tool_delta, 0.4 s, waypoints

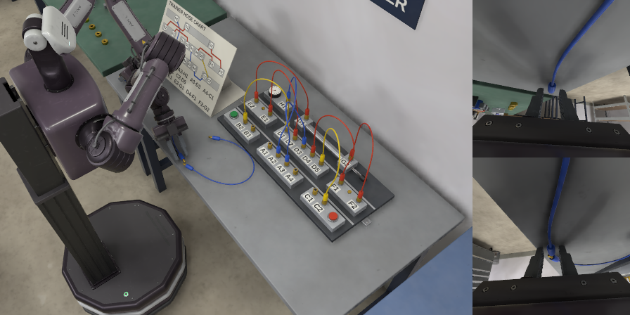R -239 1316 990, 33 74 -58, 87 0 49, 26. L -482 1308 1370, -61 70 37, -52 -1 -85, 26. Base. Camera 1333, -3 80 59, 100 4 0

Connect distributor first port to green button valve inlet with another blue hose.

R500500500499500499500 L507500506500500500500 B500500500
